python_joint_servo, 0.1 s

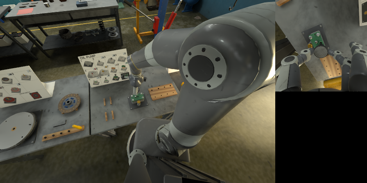R joints -41 8 -6 128 -12 52 21, 382 226 173, 0 0 -100, 100 -1 0, 43, tips 0 -35 176, 30 98 175, 0 31 178, -30 94 177. Torso joints 759. Base. Head 8 60. Camera 6 166 791, 50 7 -87, 14 -99 0
arm.servo_j([-0.716, 0.132, -0.109, 2.236, -0.217, 0.901, 0.364])
arm.gripper.move(0.043)
arm.move_thumb(0.000, -0.035, 0.176)
arm.move_index(0.030, 0.098, 0.175)
arm.move_middle(0.000, 0.031, 0.178)
arm.move_ring(-0.030, 0.094, 0.177)
torso.move(0.759)
base.move(0.000, 0.000, 0.000)
head.move(0.139, 1.047)

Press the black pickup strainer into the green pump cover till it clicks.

arm.servo_j([-0.714, 0.152, -0.106, 2.247, -0.201, 0.864, 0.371])
arm.gripper.move(0.028)
arm.move_thumb(0.000, -0.025, 0.173)
arm.move_middle(0.000, 0.016, 0.174)
arm.move_ring(-0.030, 0.095, 0.176)
head.move(0.139, 1.045)
